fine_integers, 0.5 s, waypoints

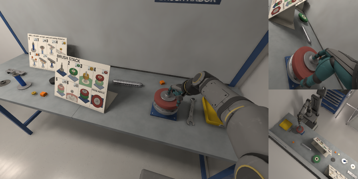R 472 100 178, 0 0 -100, 84 54 0, 48, tips 12 -2 104, 15 80 106, 5 36 62. Base. Head 16 43. Camera 18 182 625, 71 20 -68, 27 -96 0
47206,10028,17776,15033,27560,67,4765,1246,-204,10438,1518,8006,10569,548,3636,6189,0,0,0,2720,7469

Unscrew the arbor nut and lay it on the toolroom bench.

49634,10044,17779,15123,27514,56,4818,1239,-188,10417,1085,8130,10531,550,3649,6173,7,-2,0,2694,7468
